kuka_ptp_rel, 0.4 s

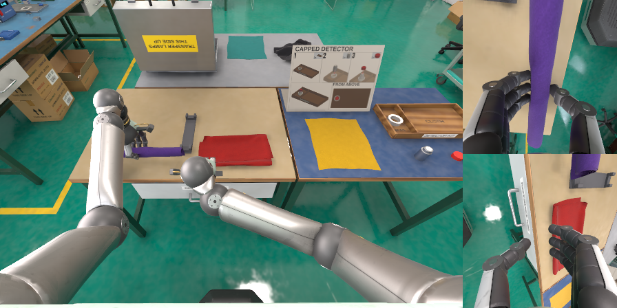R joints 31 3 -69 95 35 -92 34, 533 85 895, 52 1 -86, 86 1 52, 30, tips 0 -25 145, 23 23 147, 0 23 147, -23 23 147. L joints 34 6 11 73 -1 -106 -11, 642 356 893, 3 0 -100, -100 -1 -3, 28, tips 0 24 145, 23 -22 147, 0 -21 147, -23 -21 147. Torso joints 803. Base. Head 0 52. Camera 131 2 1523, 62 0 -79, 0 -100 0

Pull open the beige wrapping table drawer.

R: PTP_REL {A1 -0.03, A2 -0.06, A3 0.07, A4 -0.09, A5 -0.03, A6 0.04, A7 -0.04}
L: PTP_REL {A1 0.06, A2 0.01, A3 0.01, A4 -0.14, A5 0.00, A6 0.06, A7 -0.01}
L: GRIP(13.2)
SET_base({forward -6.9, left 3.0, turn_left 0.04})
